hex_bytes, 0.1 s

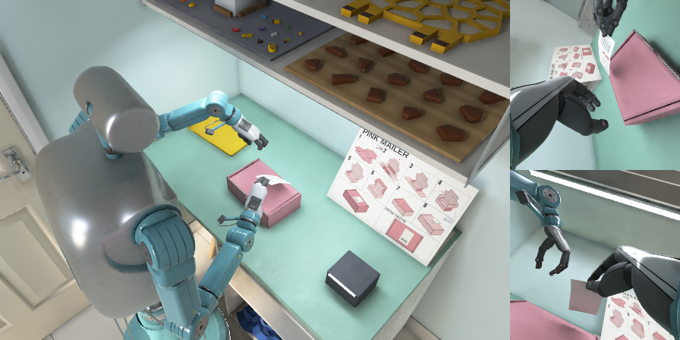R 4 981 875, 29 35 89, 32 -91 26, 0, tips 16 43 124, 18 53 125, 6 45 63. L -27 979 1059, 19 92 33, -86 -1 50, 30, tips 15 -25 125, 21 -69 125, 4 -69 125. Base. Camera 1962, -2 73 69, 100 3 0

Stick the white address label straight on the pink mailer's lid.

8847D7895800800800FFC8008008008008008008008008008297B3811820800853AF2800800800800800800800800800800800800
